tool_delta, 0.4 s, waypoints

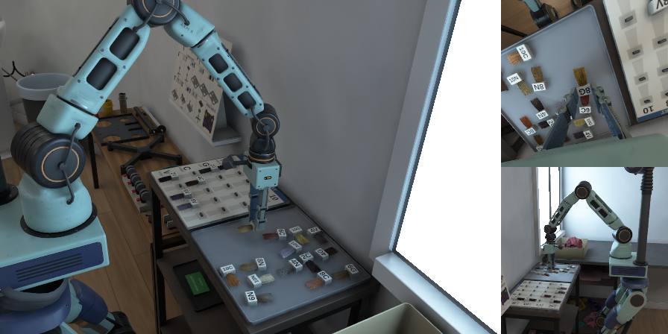R 53 695 980, -1 100 0, -34 0 94, 31. Base. Camera 760, 3 48 88, 100 -5 0

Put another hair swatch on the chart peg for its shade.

R490655500500500487469 B500500500
